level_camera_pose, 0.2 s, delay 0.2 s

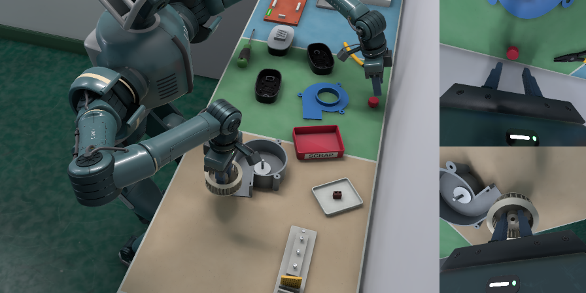R -10 965 738, -1 100 0, -43 -1 -90, 22. L 440 985 1078, 29 95 -8, 27 0 96, 43. Base. Camera 1062, -2 76 65, 100 2 0
R498741434499600500457499410022 L610746520529595492527500596043 B500500500

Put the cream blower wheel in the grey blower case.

R516742451500600500457500410019
